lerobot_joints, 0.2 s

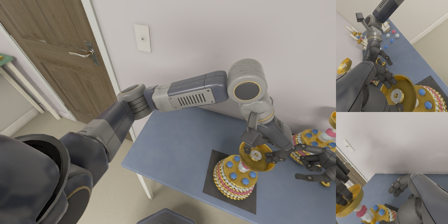R joints 94 71 -98 90 143 -66 -15, 399 -267 188, -24 88 -41, 97 26 0, 57, tips 15 11 124, 24 83 125, 7 83 125, -10 40 66, -21 39 60. L joints 1 74 -62 93 78 -81 -6, 362 -145 238, 0 0 -100, 0 100 0, 38, tips 16 -20 125, 24 -73 126, 6 -73 126, -10 -41 66, -22 -39 60. Torso joints 589. Base. Camera 105 26 627, 60 23 -76, 36 -93 0
{"right_j1.pos": 94.2, "right_j2.pos": 70.9, "right_j3.pos": -98.0, "right_j4.pos": 89.7, "right_j5.pos": 143.3, "right_j6.pos": -66.1, "right_j7.pos": -15.3, "right_grip.pos": 59, "right_thumb_x.pos": 15.3, "right_thumb_y.pos": 10.7, "right_thumb_z.pos": 124.3, "right_index_x.pos": 23.6, "right_index_y.pos": 82.6, "right_index_z.pos": 125.3, "right_middle_x.pos": 6.6, "right_middle_y.pos": 82.8, "right_middle_z.pos": 125.3, "right_ring_x.pos": -10.0, "right_ring_y.pos": 40.1, "right_ring_z.pos": 65.9, "right_little_x.pos": -21.4, "right_little_y.pos": 38.8, "right_little_z.pos": 59.8, "left_j1.pos": 1.1, "left_j2.pos": 74.4, "left_j3.pos": -61.8, "left_j4.pos": 93.0, "left_j5.pos": 77.6, "left_j6.pos": -81.1, "left_j7.pos": -5.5, "left_grip.pos": 40, "left_thumb_x.pos": 15.6, "left_thumb_y.pos": -20.4, "left_thumb_z.pos": 124.7, "left_index_x.pos": 23.7, "left_index_y.pos": -73.4, "left_index_z.pos": 125.8, "left_middle_x.pos": 6.4, "left_middle_y.pos": -73.3, "left_middle_z.pos": 125.5, "left_ring_x.pos": -10.1, "left_ring_y.pos": -40.5, "left_ring_z.pos": 65.8, "left_little_x.pos": -21.7, "left_little_y.pos": -39.4, "left_little_z.pos": 59.5, "t1.pos": 589.5, "forward.pos": 0.0, "left.pos": 0.0, "turn_left.pos": 0.0}

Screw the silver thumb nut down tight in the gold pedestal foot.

{"right_j1.pos": 94.2, "right_j2.pos": 70.9, "right_j3.pos": -98.0, "right_j4.pos": 89.7, "right_j5.pos": 143.3, "right_j6.pos": -66.1, "right_j7.pos": -15.3, "right_grip.pos": 59, "right_thumb_x.pos": 15.4, "right_thumb_y.pos": 10.3, "right_thumb_z.pos": 124.3, "right_index_x.pos": 23.6, "right_index_y.pos": 82.6, "right_index_z.pos": 125.4, "right_middle_x.pos": 7.1, "right_middle_y.pos": 82.8, "right_middle_z.pos": 125.2, "right_ring_x.pos": -10.0, "right_ring_y.pos": 40.1, "right_ring_z.pos": 65.8, "right_little_x.pos": -21.2, "right_little_y.pos": 38.8, "right_little_z.pos": 59.9, "left_j1.pos": 1.4, "left_j2.pos": 73.4, "left_j3.pos": -62.4, "left_j4.pos": 93.0, "left_j5.pos": 76.9, "left_j6.pos": -80.4, "left_j7.pos": -6.1, "left_grip.pos": 40, "left_thumb_x.pos": 15.4, "left_thumb_y.pos": -20.5, "left_thumb_z.pos": 124.7, "left_index_x.pos": 23.7, "left_index_y.pos": -73.3, "left_index_z.pos": 125.8, "left_middle_x.pos": 6.0, "left_middle_y.pos": -73.9, "left_middle_z.pos": 125.0, "left_ring_x.pos": -10.1, "left_ring_y.pos": -40.5, "left_ring_z.pos": 65.7, "left_little_x.pos": -21.5, "left_little_y.pos": -38.8, "left_little_z.pos": 58.9, "t1.pos": 589.5, "forward.pos": 0.1, "left.pos": 0.0, "turn_left.pos": 0.0}
